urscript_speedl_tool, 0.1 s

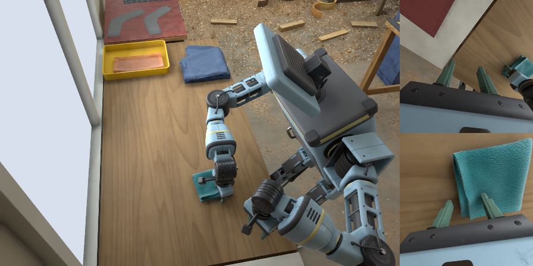R 84 1172 695, -4 99 12, -32 -13 94, 62. L 186 984 452, 0 100 1, -59 -1 81, 50. Base. Camera 1198, 0 75 66, 100 0 0

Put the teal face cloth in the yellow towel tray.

speedl(in_tool([0.000, -0.003, 0.020, 0.00, 0.00, 0.00]), a=5) # right
rq_move(111) # right
speedl(in_tool([0.000, 0.000, 0.000, 0.00, 0.00, 0.00]), a=5) # left
rq_move(140) # left
set_base([0.000, 0.000, 0.00])
